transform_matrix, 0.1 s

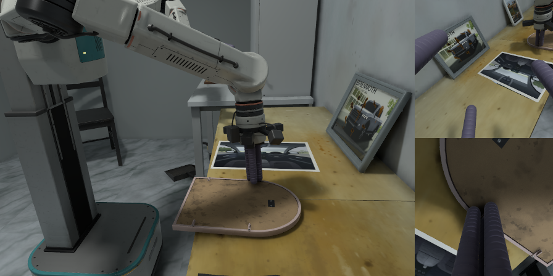R 685 -402 29, 7 -12 -99, -16 -98 11, 8. L 598 58 245, 67 -73 -14, -74 -67 -5, 116. Camera 650 -1023 376, -11 93 -36, 99 10 -5
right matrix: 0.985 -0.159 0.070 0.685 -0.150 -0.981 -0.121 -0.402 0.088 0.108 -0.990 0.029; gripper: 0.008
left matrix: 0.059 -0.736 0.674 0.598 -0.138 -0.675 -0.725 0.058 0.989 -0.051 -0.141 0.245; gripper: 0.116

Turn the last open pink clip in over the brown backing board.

right matrix: 0.987 -0.150 0.055 0.671 -0.143 -0.982 -0.121 -0.404 0.072 0.111 -0.991 0.023; gripper: 0.000
left matrix: 0.058 -0.736 0.674 0.599 -0.139 -0.675 -0.725 0.058 0.989 -0.052 -0.142 0.245
